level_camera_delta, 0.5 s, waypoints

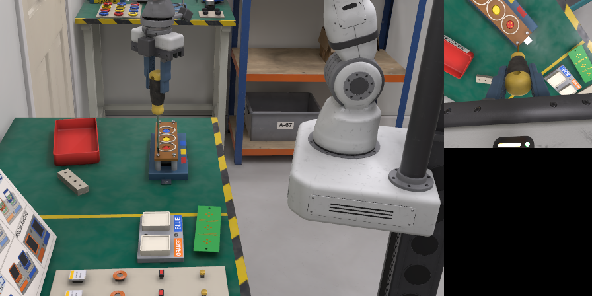R -126 456 1203, -1 100 0, 82 0 -58, 31. Base. Camera 691, 2 45 89, 100 -4 0

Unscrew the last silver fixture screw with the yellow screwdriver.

R500500502499633500469 B500500500
